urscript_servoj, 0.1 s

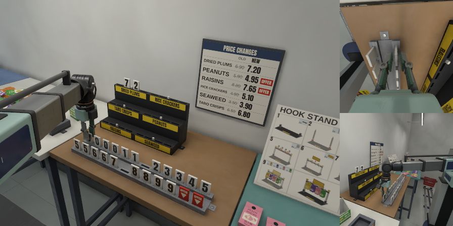R joints 62 84 129 128 0 -84 -62, 384 -630 55, 0 0 -100, -1 -100 0, 20. Torso joints 689. Base. Camera -296 -53 612, 41 -78 -46, -87 -49 5
servoj([1.0834, 1.4649, 0.129, 0.128, -0.0007, -1.4658, -1.0747])
rq_move(202)
set_torso([0.689])
set_base([0.000, 0.000, 0.0000])

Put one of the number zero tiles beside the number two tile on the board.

rq_move(255)
set_base([0.000, 0.000, 0.0001])
